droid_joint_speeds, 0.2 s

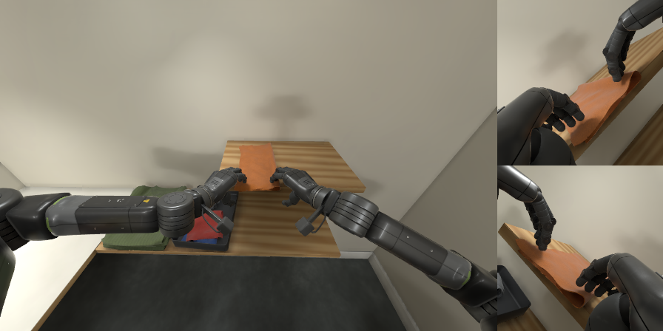R joints 43 50 -46 133 25 -53 45, 463 -98 335, 51 30 -81, 70 40 59, 62, tips 15 8 124, 21 85 126, 4 85 125, -12 86 122, -27 88 109. L joints 87 46 -97 130 9 -55 85, 465 36 332, 51 -29 -81, -70 40 -59, 62, tips 15 -8 125, 21 -85 125, 4 -85 126, -13 -86 121, -28 -88 109. Torso joints 398. Base. Head 0 35. Camera 79 0 706, 81 0 -58, 0 -100 0

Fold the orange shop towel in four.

[-0.15, 0.03, 0.04, 0.02, -0.16, 0.08, 0.07, 0.35, 0.000, 0.000, 0.000, 0.000, 0.000, 0.000, 0.000, 0.000, 0.000, 0.000, 0.000, 0.000, 0.000, 0.000, 0.000, -0.15, -0.02, 0.01, 0.02, -0.26, -0.05, 0.08, 0.35, 0.000, 0.000, 0.000, 0.000, 0.000, 0.000, 0.000, 0.000, 0.000, 0.000, 0.000, 0.000, 0.000, 0.000, 0.000, 0.000, 0.000, 0.000, 0.00, 0.00, 0.00]
